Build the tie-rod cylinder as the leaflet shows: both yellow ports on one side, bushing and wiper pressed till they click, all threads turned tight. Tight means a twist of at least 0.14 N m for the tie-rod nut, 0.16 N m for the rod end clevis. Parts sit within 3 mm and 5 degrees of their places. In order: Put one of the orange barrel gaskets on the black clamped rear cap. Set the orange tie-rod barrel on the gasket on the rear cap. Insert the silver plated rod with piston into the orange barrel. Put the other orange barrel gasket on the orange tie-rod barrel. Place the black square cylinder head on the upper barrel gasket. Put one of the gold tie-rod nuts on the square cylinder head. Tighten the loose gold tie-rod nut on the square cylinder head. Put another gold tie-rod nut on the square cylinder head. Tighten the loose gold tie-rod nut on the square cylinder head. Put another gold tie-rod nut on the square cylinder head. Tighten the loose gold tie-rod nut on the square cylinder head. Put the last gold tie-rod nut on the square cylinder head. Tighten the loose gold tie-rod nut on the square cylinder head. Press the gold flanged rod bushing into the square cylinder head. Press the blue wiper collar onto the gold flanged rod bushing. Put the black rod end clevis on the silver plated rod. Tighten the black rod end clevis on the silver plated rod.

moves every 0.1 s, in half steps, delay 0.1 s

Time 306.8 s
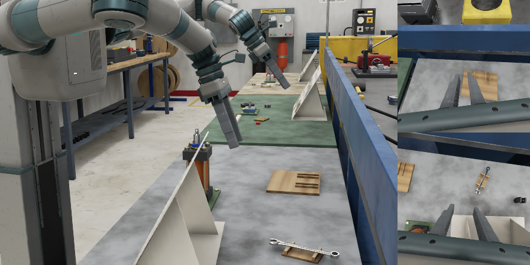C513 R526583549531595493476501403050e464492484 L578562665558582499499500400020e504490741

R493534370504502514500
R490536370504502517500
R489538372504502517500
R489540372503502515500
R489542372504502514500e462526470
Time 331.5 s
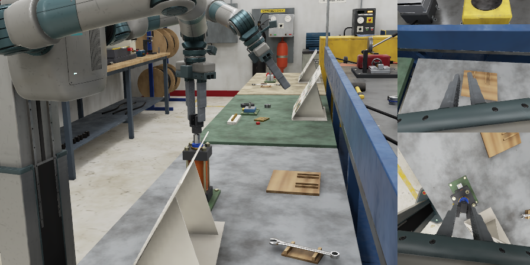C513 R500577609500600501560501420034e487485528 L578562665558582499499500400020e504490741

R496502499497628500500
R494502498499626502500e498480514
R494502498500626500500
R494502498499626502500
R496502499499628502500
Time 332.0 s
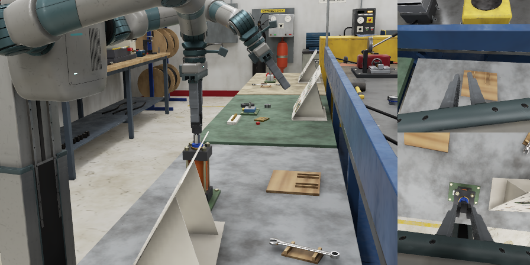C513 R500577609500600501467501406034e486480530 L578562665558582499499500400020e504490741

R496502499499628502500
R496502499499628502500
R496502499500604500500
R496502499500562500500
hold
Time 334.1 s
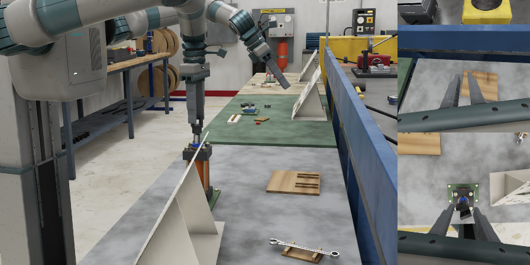C513 R499578609500600500471500404052e487481530 L578562665558582499499500400020e504490741

R498498499500374500500
R497498500500374500500
R496500499500374500500
R496500499500374500500e503518497
R498498499500374500500
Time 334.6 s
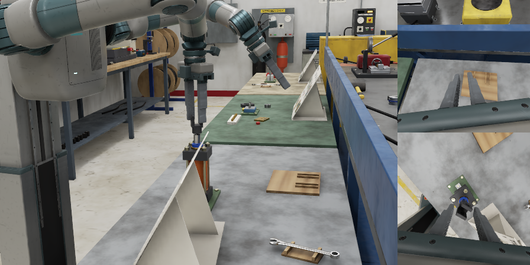C513 R499578609500600500563500423052e487486529 L578562665558582499499500400020e504490741

R498496499500374500500
R497498497502374501500
R496498499500374503500
R496498499499374502500e501510498
R497498500500374500500
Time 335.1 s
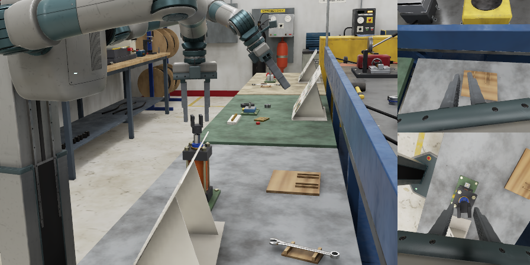C513 R499578609500600500600500510052e488489527 L578562665558582499499500400020e504490741

R497498500500374500500
R498498499500374500500
R497498497500374500500
R497498497500374500500
R497498497500374500500e502508501
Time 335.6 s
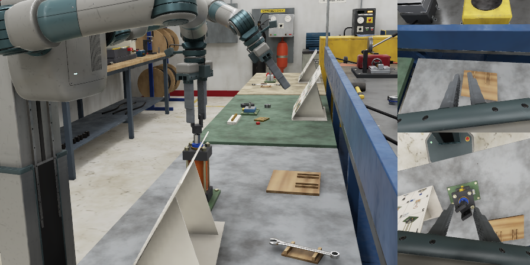C513 R499578609500600500547500588052e488492527 L578562665558582499499500400020e504491741

R497498500500396500500
R497498500500438500500
hold
hold
R497498497500500500460
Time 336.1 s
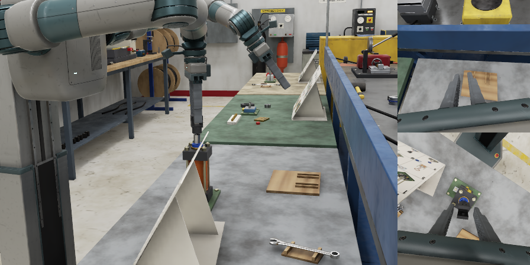C513 R499578609500600500483500599052e488493526 L578562665558582499499500400020e504490741

R497498497500500500460
R497498497500500500460
R496498499500500500490
R496500499500524500490
R496502499500566500490
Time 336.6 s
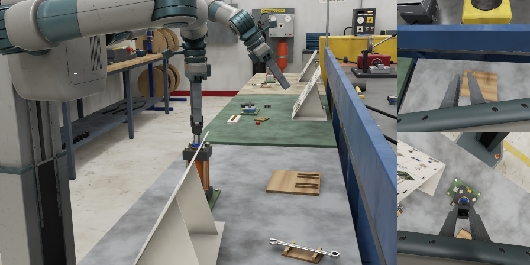C513 R499578609500600500482500598028e488493526 L578562665558582499499500400020e504490741

R496502499500602500500
R496502499500620500500
R497502497500626500500e500492506
R497502497500628500500
R497502497500628500500
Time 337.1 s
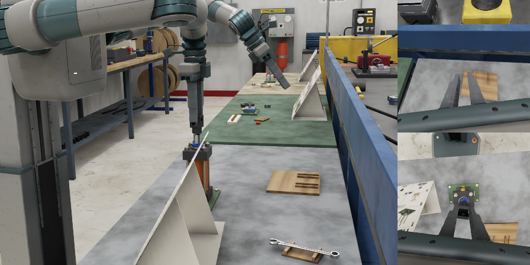C513 R499578609500600500551500586028e488492526 L578562665558582499499500400020e504490741

R497502497498628499500
R497502497498626499500e501490508
R497502497498626499500
R497502497498628499500
R497502497498628499500e499486507
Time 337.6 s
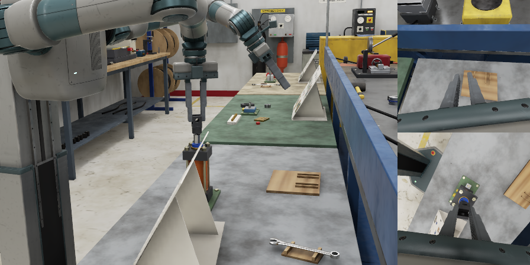C513 R499578609500600500600500506028e488489527 L578562665558582499499500400020e504490741

R495502496498628499500
R494502498498628499500
R494502498498628499500
R497502497500626500500e499484510
R497502497500626500500
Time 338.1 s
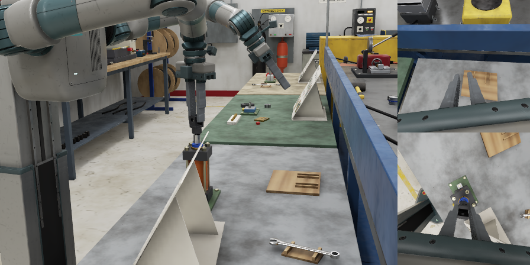C513 R499578609500600500560500420028e487486528 L578562665558582499499500400020e504491741

R496502499500626500500
R494502498498628499500
R496502499500628500500
R496502499500628500500e500484513
R496502499500626500500
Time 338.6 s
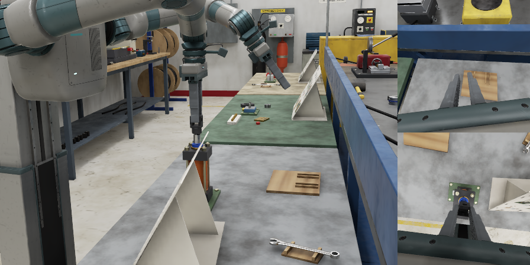C513 R500578609500600500466501406028e487481529 L578562665558582499499500400020e504490741

R496502499500626500500
R496502499500626500500
R496502499500604500500e498482514
R496502499500562500500
hold
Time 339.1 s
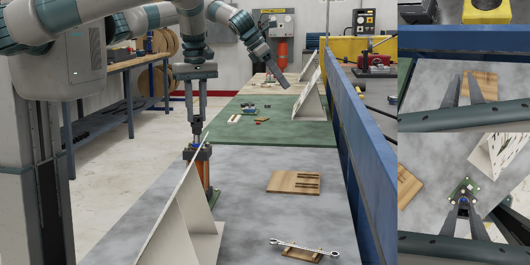C513 R499578609500600500404500472028e486477532 L578562665558582499499500400020e504490741

hold
hold
hold
R496502499500500500524
hold
hold
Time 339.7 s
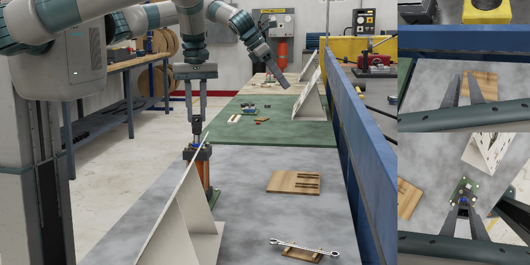C513 R499578609500600500401500483030e486475532 L578562665558582499499500400020e504490741

hold
R496498499500476500500
R496498499500434500500
R497498497500398500500
R498498499500380500500
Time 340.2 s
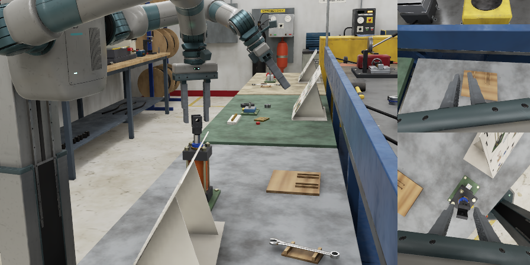C513 R499578609500600500405500468052e486477532 L578562665558582499499500400020e504490741

R498498499500376500500
R497498500500374500500
R498498499500374500500
R497498500500374500500e503516497
R497498497500374500500
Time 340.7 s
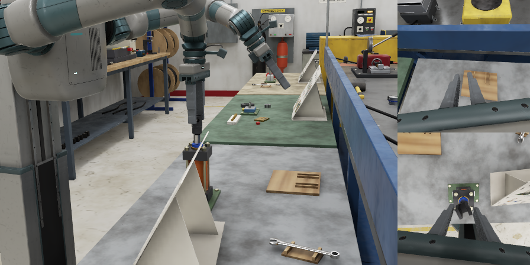C513 R499578609500600500471500404052e487482530 L578562665558582499499500400020e504490741

R497498500500374500500
R496498499500374500500
R497498497500374500500
R497498497500374500500
R498498499500374500500
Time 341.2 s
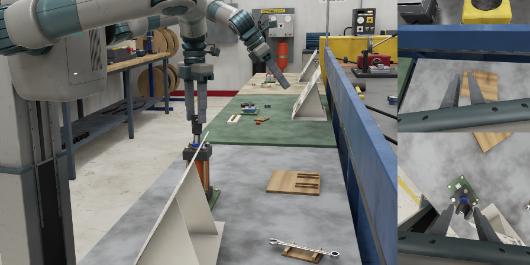C513 R499578609500600500564500423052e487486528 L578562665558582499499500400020e504490741

R497498500500374500500e503516500
R496498499500374500500
R496498499500374500500
R497498497499374502500
R498498499499374502500
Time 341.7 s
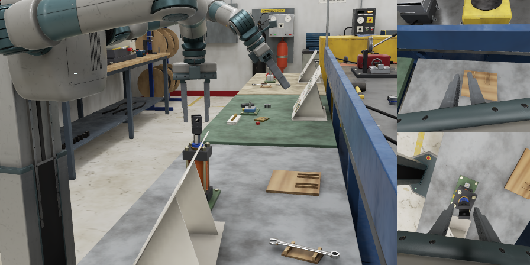C513 R499578609500600500600500510052e488489527 L578562665558582499499500400020e504490741

R498498499500374500500e501512498
R497500500500374500500
R496498499500374500500
R496498499499374502500
R497498497499374502500
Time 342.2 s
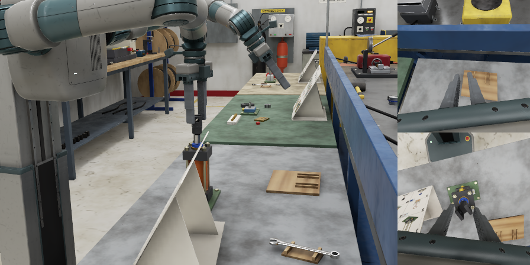C513 R499578609500600500547500588052e488492527 L578562665558582499499500400020e504490741

R498498499500398500500
R498498499500438500500
hold
R496498499
R496498499500500500460
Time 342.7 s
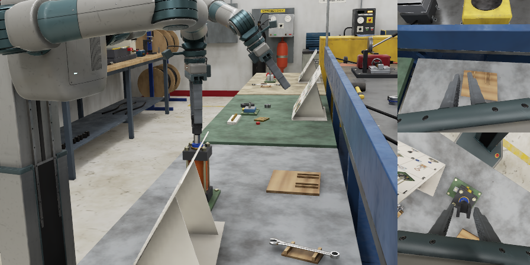C513 R499578609500600500483500599052e488494526 L578562665558582499499500400020e504490741

R496498499500502500460
R497498497500502500466
hold
R497500500500524500500e500494503
R497502500500564500500
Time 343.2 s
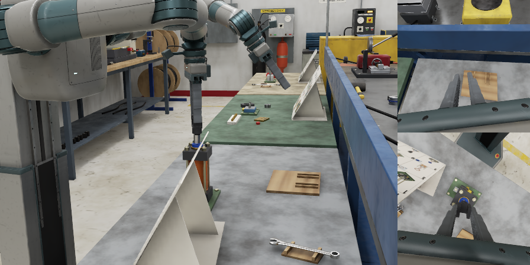C513 R499578609500600500483500599034e488494526 L578562665558582499499500400020e504490741

R497502500500602500500
R497502497501620498500
R497502497501626498500
R497502497500626500500e500494503
R498502499500628500500
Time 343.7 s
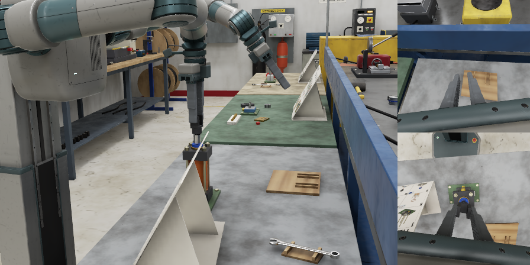C513 R499578609500600500551500586034e488492527 L578562665558582499499500400020e504490741

R497502497498628499500
R497502497498628499500
R497502497498626499500e499486504
R497502497498626499500
R497502497498628499500
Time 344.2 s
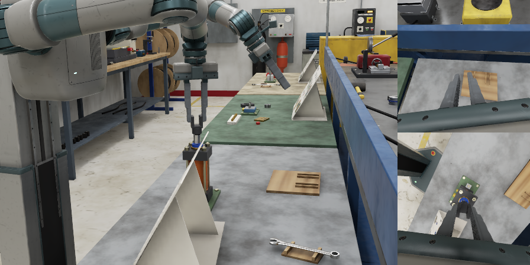C513 R499578609499600500600500505034e488490527 L578562665558582499499500400020e504490741

R495502496498628499500
R495502496498628499500
R495502496498626499500
R494502498498626499500e499482510
R496502499497626500500
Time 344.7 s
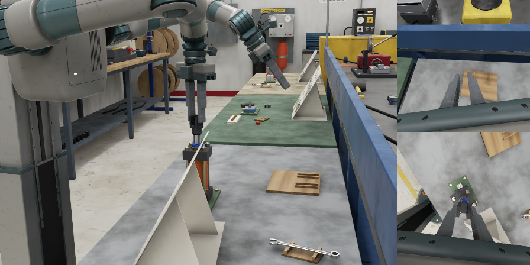C513 R500578609500600501560501420034e487487528 L578562665558582499499500400020e504490741

R496502499497628500500
R494502498497628500500
R494502498500628500500
R494502498500626500500
R496502499499626502500e500480516
